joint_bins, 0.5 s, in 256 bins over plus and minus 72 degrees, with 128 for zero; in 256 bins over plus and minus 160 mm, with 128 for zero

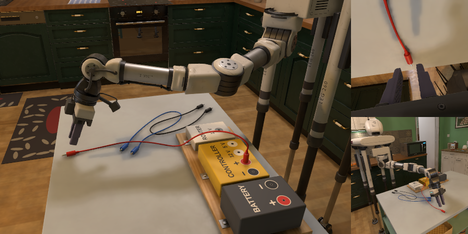R joints -30 84 76 56 111 76 160, 996 29 61, 40 -3 -92, 8 100 0, 26. Torso joints 570. Base. Camera 1036 821 544, -37 -79 -49, -91 42 0

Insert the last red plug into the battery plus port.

130 127 130 125 130 126 126 59 128 128 128 128
